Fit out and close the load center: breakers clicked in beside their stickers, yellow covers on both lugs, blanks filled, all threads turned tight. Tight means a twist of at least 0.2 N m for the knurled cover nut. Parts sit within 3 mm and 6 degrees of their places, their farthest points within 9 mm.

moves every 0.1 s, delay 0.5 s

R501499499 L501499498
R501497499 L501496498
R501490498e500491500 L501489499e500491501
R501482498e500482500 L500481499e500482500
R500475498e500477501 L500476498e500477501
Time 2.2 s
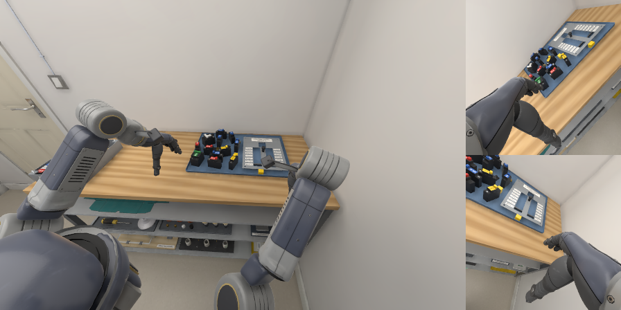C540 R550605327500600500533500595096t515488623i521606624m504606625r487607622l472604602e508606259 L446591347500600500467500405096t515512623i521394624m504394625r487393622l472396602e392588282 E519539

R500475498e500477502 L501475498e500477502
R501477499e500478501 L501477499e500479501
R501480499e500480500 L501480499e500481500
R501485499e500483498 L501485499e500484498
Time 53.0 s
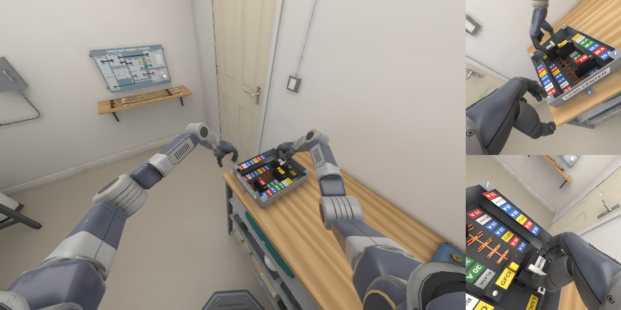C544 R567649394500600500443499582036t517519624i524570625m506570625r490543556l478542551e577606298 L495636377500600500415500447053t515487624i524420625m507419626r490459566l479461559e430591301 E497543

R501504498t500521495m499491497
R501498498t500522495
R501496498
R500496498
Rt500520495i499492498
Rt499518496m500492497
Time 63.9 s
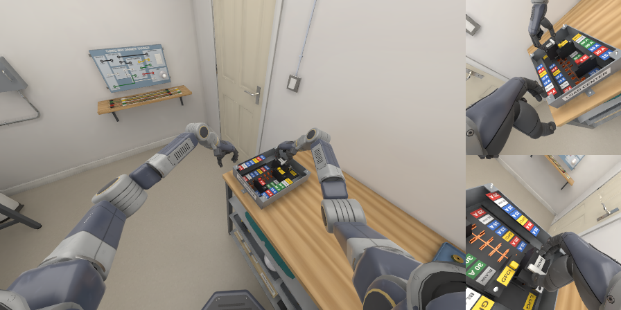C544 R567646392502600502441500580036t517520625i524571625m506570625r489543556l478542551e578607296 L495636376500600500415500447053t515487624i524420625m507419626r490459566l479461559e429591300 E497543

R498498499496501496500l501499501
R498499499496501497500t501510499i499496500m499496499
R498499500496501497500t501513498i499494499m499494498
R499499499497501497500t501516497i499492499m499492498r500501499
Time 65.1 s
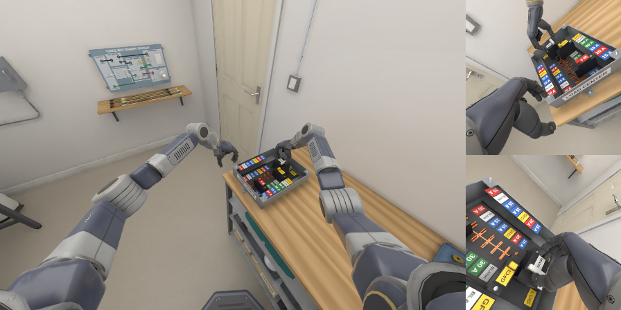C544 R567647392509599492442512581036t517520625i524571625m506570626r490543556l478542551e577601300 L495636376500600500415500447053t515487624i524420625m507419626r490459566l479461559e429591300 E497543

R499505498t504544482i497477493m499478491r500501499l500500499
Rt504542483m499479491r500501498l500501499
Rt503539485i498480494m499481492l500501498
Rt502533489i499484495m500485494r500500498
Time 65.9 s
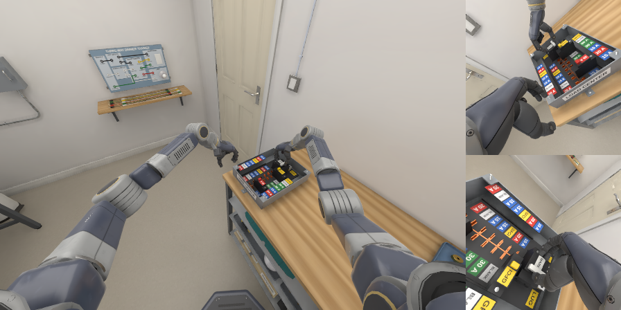C544 R567649392509599492442511581034t517521625i523570625m505569625r490543557l478542552e576602300 L495636376500600500415500447053t515487624i524420625m507419626r490459566l479461559e429592300 E497543

R499511497t500509498m500497499r500499500
R500513497t501515497i499495499m500495498r500499501l500499501
R500513497t502527494i499490498m500490497r500499502l501499502
R500511497499500500500t503542486i498482495m500482493
R500504497t505551478i497477492m500478490l501500500
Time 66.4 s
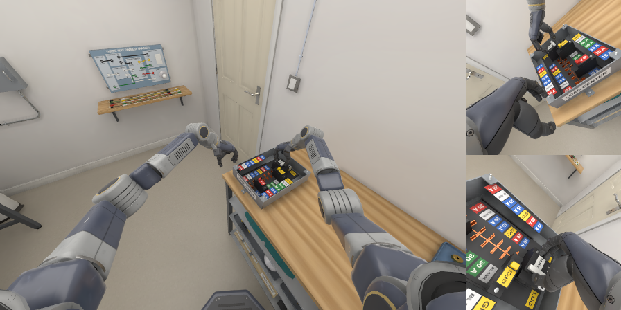C544 R567650393509599493443511581036t516519625i524570625m506569625r490544556l478542551e576602300 L495636376500600500415500447053t515487624i524420625m507419626r490459566l479461559e430592301 E497543

R500497497i497477492m499478490r500500499l500501499
R500496497
Rt504544483i498480494m499481492r500501498
Rt503536488i498484495m501484494l500500499
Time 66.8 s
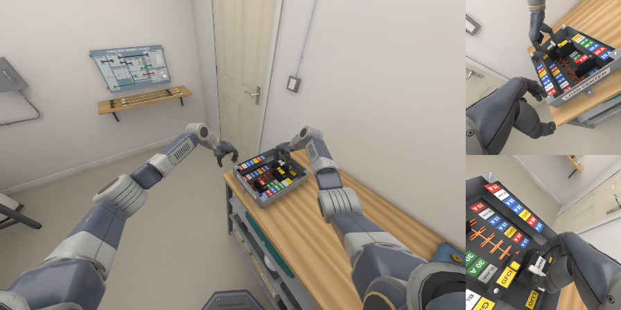C544 R567650393509599493443511581035t516519624i524569625m506568624r490542558l479541552e576602301 L495636377500600500415500447053t515487624i524420625m507419626r490459566l479461559e430592301 E497543

Rt502528492i499488497m501488496
Rt501519496i499492498m499492497r499501499
Rt500514497i500494499m499494498
R499501499t500510499i500496500m500496499
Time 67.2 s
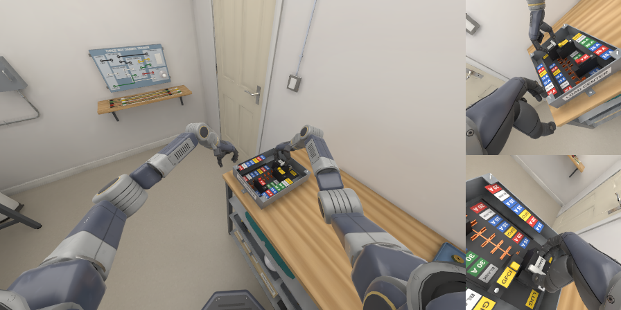C544 R567649392509599492443512581034t516520624i523569625m505568625r490543557l478542551e576602299 L495636376500600500415500447053t515487624i524420625m507419626r490459566l479461559e429591300 E497543

R499506498t500508499i500497499r500499500l500500501
R499511498t500513498i499494499m500494498r500499501
R500516498t501522496i499491498m499490497
R500518497t503533491i498486497m499486495
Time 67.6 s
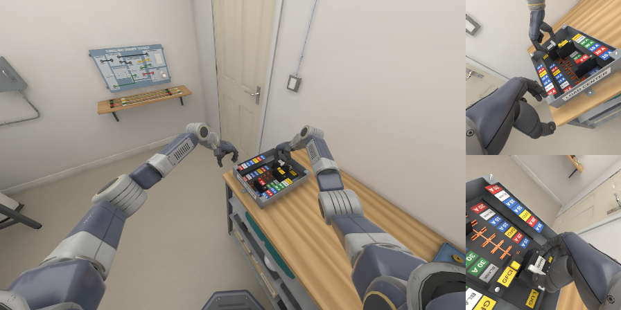C544 R567649392509599492443512581035t515519624i524570625m506569625r490544556l478542551e576603299 L495636376500600500415500447053t515487624i524420625m507419626r490459566l479461559e429591300 E497543

Rt505547481i497479493m499480491
Rt505548481l501500500
Rt505546482i498480493m500481492
Rt505543484i498482494m500482493r500500499
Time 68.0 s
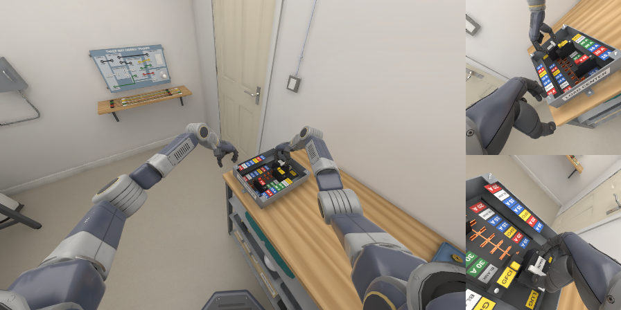C544 R567650393509599493443511581036t515518624i524569625m506568625r490543556l478542551e576602301 L495636377500600500415500447053t515487624i524420625m507419626r490459566l479461559e430592301 E497543

Rt504537488i499485495m500485494
Rt503529492i499489497m499489496l500500499
R501513497t502521496i500493498m500493498r500501499
R501507497t501515498i499496499m500496499
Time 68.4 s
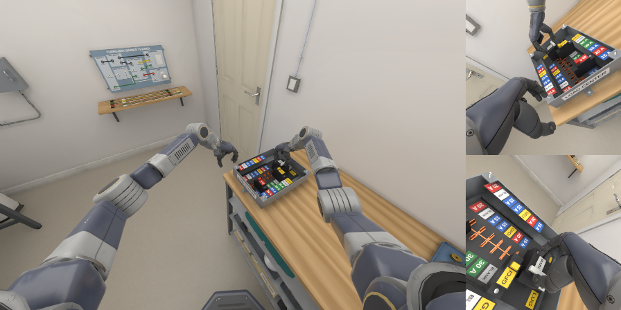C544 R567650394510599493443512581034t514519624i523568625m506568624r490543557l478542551e576602302 L495636377500600500415500447053t515487624i524420625m507419626r490459566l479461559e430592302 E497543

R501501497t501513498i499497499m500497499
R500497497t501515498i499496499m500495499
R500495497t501522495i499491498m499491497r500499501l501500501
Rt502533490i499485496m499485494
Rt503540486i498481494m499481492
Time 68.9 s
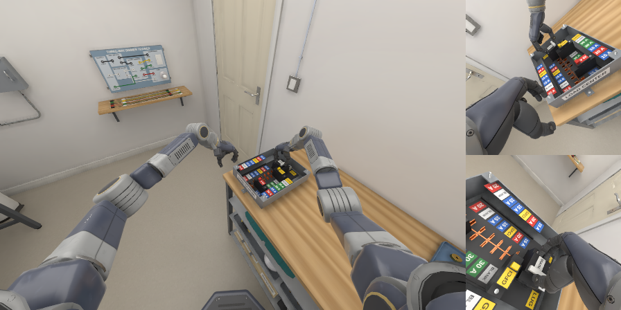C544 R567650393510599492443512581036t515518624i524569625m506568625r490543556l478542550e576601302 L496636377500600500415500447053t515487624i524420625m507419626r490459566l479461559e430591301 E497543

Rt503538487
Rt503536488i498482495m500482493
R499497498t501519496i499491498m500491497
Rt500500499i501500500m499500500
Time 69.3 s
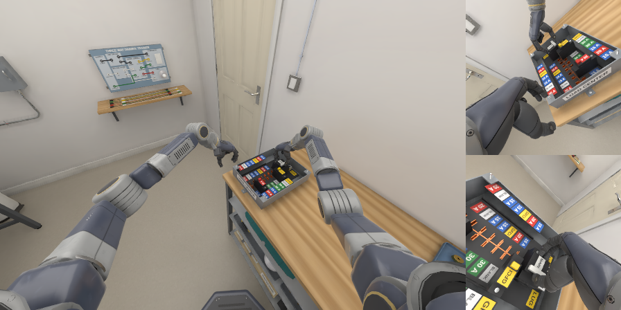C544 R567650392509599492443512581035t515520624i524570625m506569625r490543556l478542551e576602299 L495636376500600500415500447053t515487624i524420625m507419626r490459566l479461559e429591300 E497543

R499497498t500498500i500502500m499501500
Rt500497500i500503500m500502500
Rt500497500i500503500m500503500
Rt500494500i500507500m500509500r500499502l500499501
Rt500495500i500507500r500499504l500498504
Rt500497500l500499503
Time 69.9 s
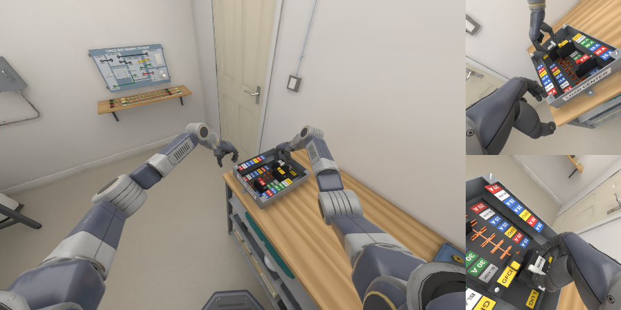C544 R567649392509599492443512581037t515519624i524571625m506571625r490543557l478542551e576603299 L495636376500600500415500447053t515487624i524420625m507419626r490459566l479461559e429591300 E497543

Rr500497504l501499505
Rr500498504l501499504
Rl501499504
Rt500501500r500500502l500500502
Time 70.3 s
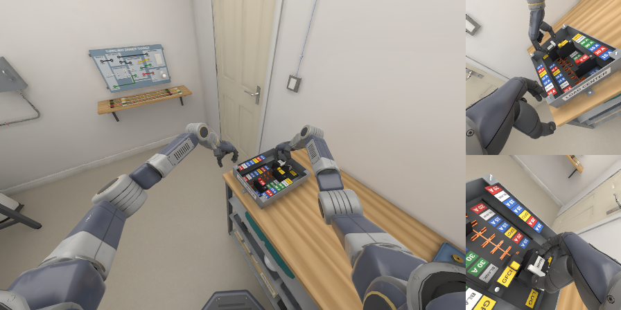C544 R567649392509599492443512581047t515514624i524576625m506576626r490542558l478541552e576602300 L495636376500600500415500447053t515487624i524420625m507419626r490459566l479461559e430591300 E497543

Rr500500502l500500502
hold
Rr500501501
Rr500501501
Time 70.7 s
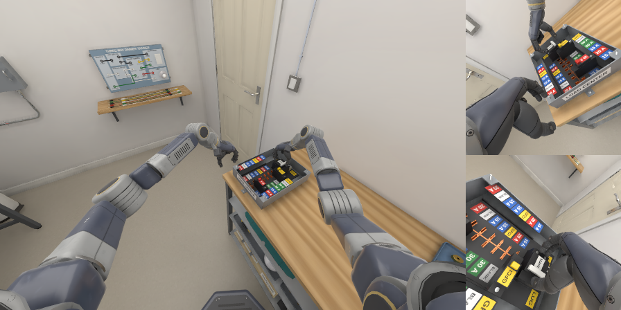C544 R567649392509599492443512581053t515512624i524580625m506580625r490539563l479539557e576602300 L495636376500600500415500447053t515487624i524420625m507419626r490459566l479461559e429591300 E497543

R500493498501501501500
R501483498502501502500
R507474496503504503500
R518468494504511503500
R530474491504519503500
R540487488504525503500
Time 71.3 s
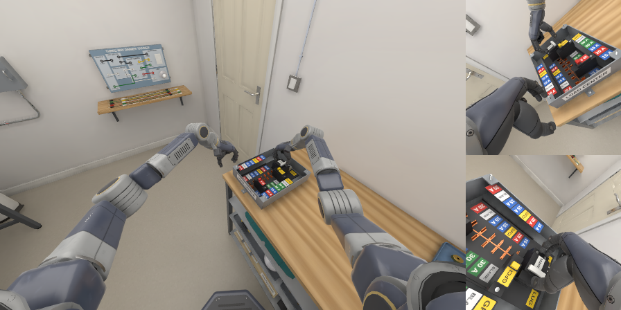C544 R567649392509599492443512581052t515513624i524580625m506580625r490540566l479539560e576603299 L495636376500600500415500447053t515487624i524420625m507419626r490459566l479461559e430591300 E497543

R545498487503528503500
R546501488502529502500
R546501489501530500500e510508487
R545500488500530499500
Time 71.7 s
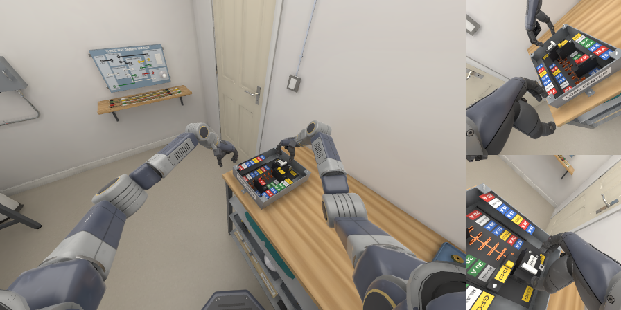C544 R572638391504600497452505588052t515513624i524580625m506580625r490540566l479539560e581606295 L495636376500600500415500447053t515487624i524420625m507419626r490459566l479461559e430591300 E497543

R545500488500529499500
R545500488500529500500
R545500488500529500500
R544500488500528499500
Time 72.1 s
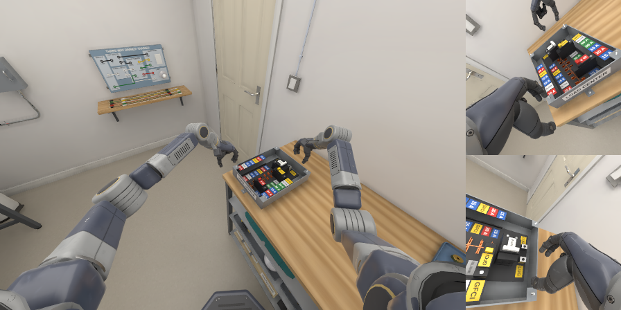C544 R592637386499600500493500600052t515513624i524580625m506580625r490540566l479539560e585612288 L495636376500600500415500447053t515487624i524420625m507419626r490459566l479461559e429592300 E497543

R537500490500524499500
R526499493500518500500
R515499495500511500500
R505499497
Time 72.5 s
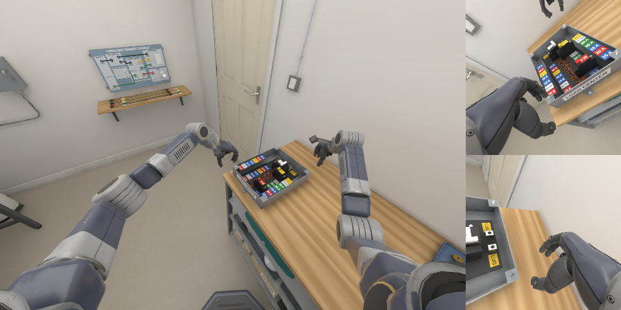C544 R612637382499600500537500593052t515513624i524580625m506580625r490540566l479539560e588613285 L495636376500600500415500447053t515487624i524420625m507419626r490459566l479461559e429591300 E497543

hold
hold
hold
hold
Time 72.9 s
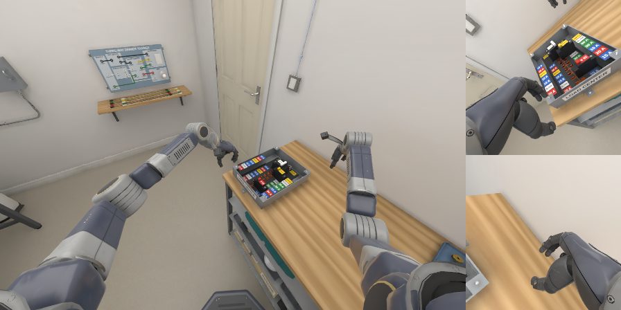C544 R627637378499600500565500576052t515513624i524580625m506580625r490540566l479539560e589611286 L495636376500600500415500447053t515487624i524420625m507419626r490459566l479461559e429591300 E497543

B500500499
B497497492
B492492480
B486487466
B481483452
L503498496 B477479441
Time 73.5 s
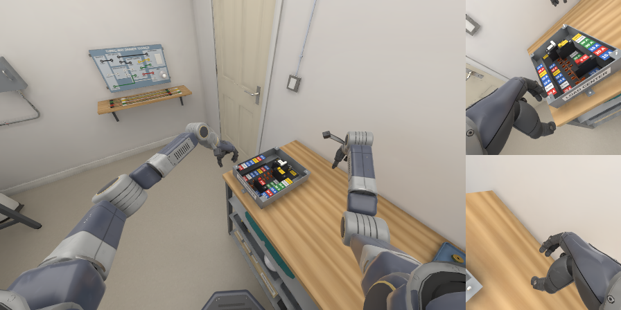C544 R628637378500600500566500575052t515513624i524580625m506580625r490540566l479539560e589611286 L495636376500600500415500447053t515487624i524420625m507419626r490459566l479461559e429591300 E497543

B473476434
B471474430
B471474428
B472475429
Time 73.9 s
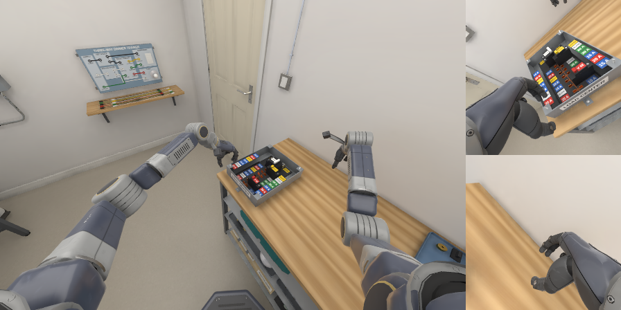C544 R628637377500600500566500575052t515513624i524580625m506580625r490540566l479539560e593611282 L496636376500600500415500447053t515487624i524420625m507419626r490459566l479461559e433591299 E497543

B473476434
B476479441
B481483451
B486487463
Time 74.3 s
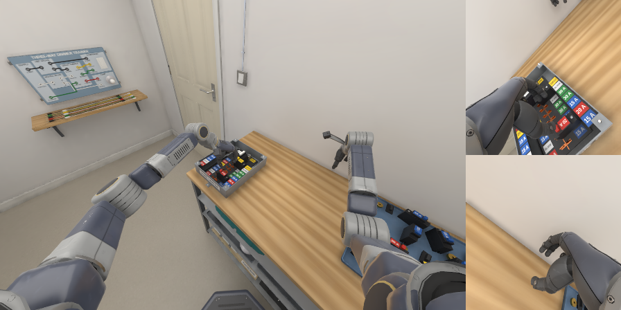C544 R627637378500600500566500575052t515513624i524580625m506580625r490540566l479539560e592611282 L495636376500600500415500447053t515487624i524420625m507419626r490459566l479461559e433591300 E497543

B492491478
hold
hold
hold
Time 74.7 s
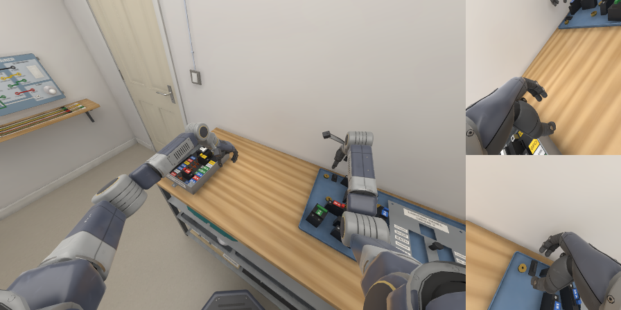C544 R627637378499600500566500575052t515513624i524580625m506580625r490540566l479539560e590611284 L495635376499600500415499447053t515487624i524420625m507419626r490459566l479461559e430591301 E497543

hold
hold
hold
hold
